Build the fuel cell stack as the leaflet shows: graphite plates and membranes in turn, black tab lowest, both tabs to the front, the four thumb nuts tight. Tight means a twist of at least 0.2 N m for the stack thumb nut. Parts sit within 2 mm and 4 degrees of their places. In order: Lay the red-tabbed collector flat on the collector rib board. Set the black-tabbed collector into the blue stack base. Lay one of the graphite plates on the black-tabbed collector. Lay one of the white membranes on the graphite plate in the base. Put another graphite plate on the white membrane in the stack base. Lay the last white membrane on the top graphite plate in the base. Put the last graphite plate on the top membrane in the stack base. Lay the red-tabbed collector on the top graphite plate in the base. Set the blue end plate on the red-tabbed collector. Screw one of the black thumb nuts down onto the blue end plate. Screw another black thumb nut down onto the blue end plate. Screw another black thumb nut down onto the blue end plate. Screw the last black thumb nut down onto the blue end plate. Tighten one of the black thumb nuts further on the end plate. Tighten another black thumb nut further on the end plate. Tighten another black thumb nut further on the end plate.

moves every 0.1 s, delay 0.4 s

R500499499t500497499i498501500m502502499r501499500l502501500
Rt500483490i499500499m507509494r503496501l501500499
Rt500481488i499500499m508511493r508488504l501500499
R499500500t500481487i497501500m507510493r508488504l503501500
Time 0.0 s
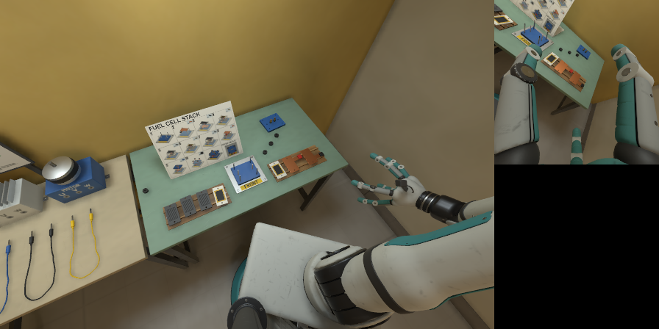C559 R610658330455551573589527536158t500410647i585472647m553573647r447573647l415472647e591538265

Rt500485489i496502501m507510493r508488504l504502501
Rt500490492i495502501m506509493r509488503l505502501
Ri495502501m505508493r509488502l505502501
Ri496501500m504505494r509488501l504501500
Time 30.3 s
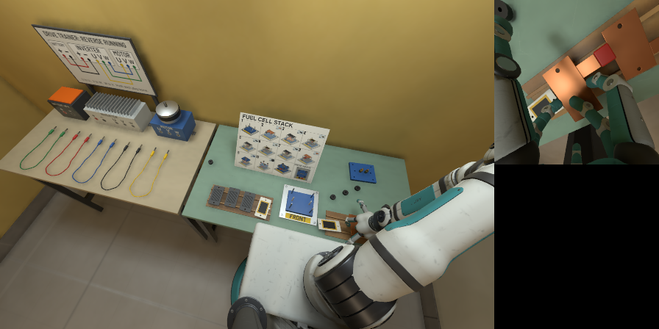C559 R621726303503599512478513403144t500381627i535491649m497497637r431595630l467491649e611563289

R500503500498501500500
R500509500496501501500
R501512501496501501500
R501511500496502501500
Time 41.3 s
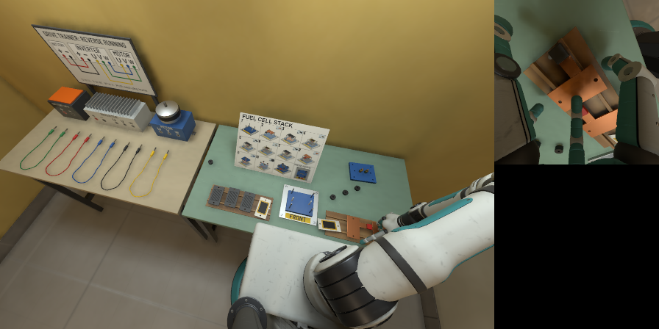C559 R649731299500600499403500524144t500381627i568478647m569595629r502497637l433478647e620571284

Rr500499500
hold
Ri490503500l509503500
Ri487504501l513504501
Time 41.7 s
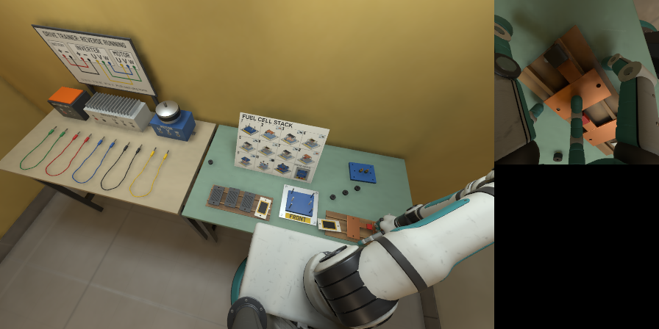C559 R650735299500600500403500524144t500381627i568478647m569595629r502497636l433478647e622575285

Ri487504501r500501501l513504501
Ri487504500l513504500
Ri487504499r500502501l511504499
Ri487504499l513504499
Rr500502501
hold
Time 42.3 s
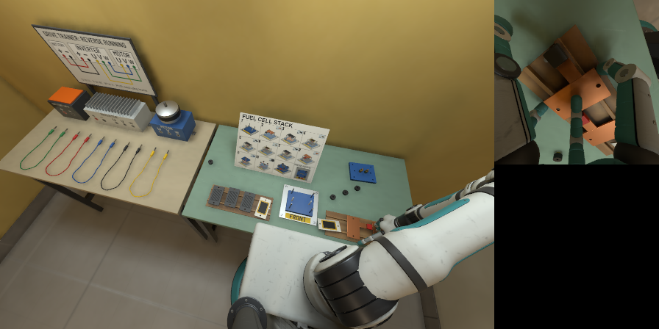C559 R650735299500600500403500524145t500381627i558481648m569595629r502496636l443481648e622575285

Ri488502499r499502501
Rr498501501l512502499
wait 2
R499495500
R498489500500501500500
R495475501501506500500r501499500
R490462503501512500500r502498499
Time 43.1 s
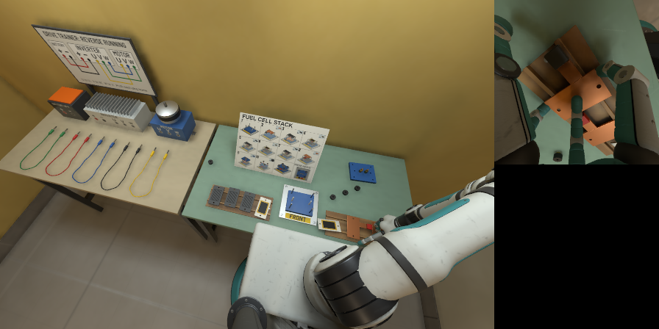C559 R650735299500600500403500524144t500381627i556483648m569595629r502497636l445484648e622575285

R481455507500516499500
R472456511499519500500
R463465515500520500500r499500500
R458477517500520500500
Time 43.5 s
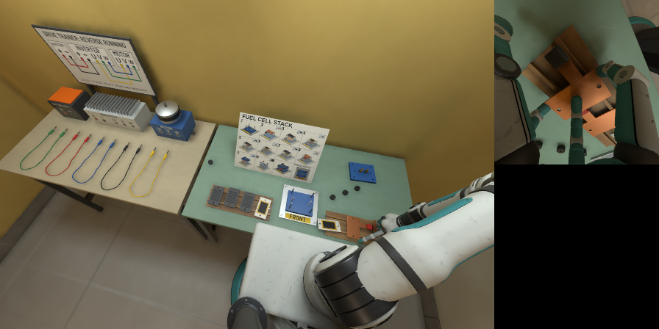C559 R648728300500600500405500530144t500381627i556483648m569595629r502497637l445484648e620571284

R455488517500520501500
R455496518500520501500
R455499518500520501500
R455499518500520500500
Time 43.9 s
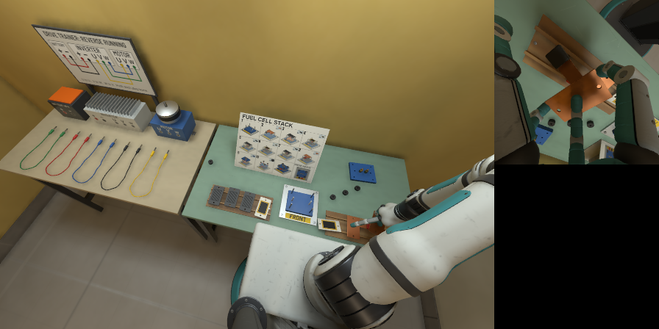C559 R636712305501600500417501555145t500381627i556484648m569595629r503496636l445484648e607555284

R455499518501520500500
R455499518501520500500
R455499517500520501500
R455499518500520501500
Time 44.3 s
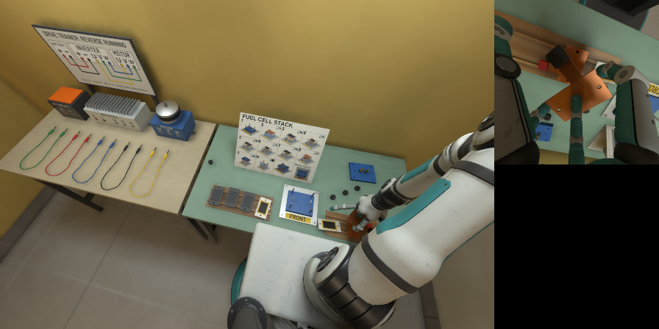C559 R616710313500600500437501578145t500381627i556484648m569595629r502496636l445484648e596551291

R455499518501520501500
R455499518501520500500
R456499517500520501500
R457499517500520501500
